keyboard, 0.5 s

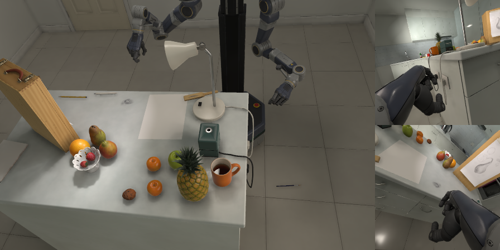R -373 945 1300, 0 100 0, -40 0 -92, 27, tips 16 18 107, 16 76 108, 6 43 74, -10 40 66, -21 39 60. L 284 1147 1072, -67 68 -30, 24 58 77, 15, tips 17 -25 106, 17 -66 108, 6 -43 74, -10 -40 66, -22 -39 59. Camera 1955, -10 76 64, 99 13 0

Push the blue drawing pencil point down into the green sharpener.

L> d59 f92 s22 i13 q10 l10 x5 thumb 1 -3 0 index 0 2 -1
